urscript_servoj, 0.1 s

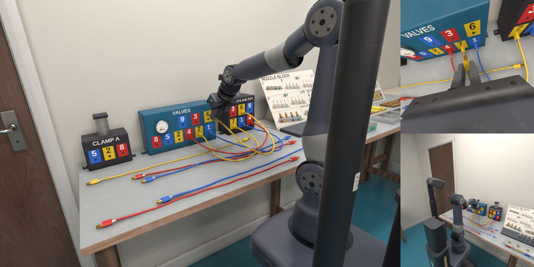R joints -5 8 98 -2 35 4, 538 42 155, 64 4 -76, 5 -100 -1, 12. Torso joints 343. Base. Camera -254 509 398, 85 -42 -33, -47 -88 -7
servoj([-0.0958, 0.1338, 1.7022, -0.0371, 0.6041, 0.0672])
rq_move(226)
set_torso([0.343])
set_base([0.000, 0.000, 0.0000])

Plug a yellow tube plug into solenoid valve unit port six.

servoj([-0.0604, 0.2424, 1.6375, -0.0722, 0.5574, 0.1057])
rq_move(255)
set_base([0.000, 0.000, -0.0001])
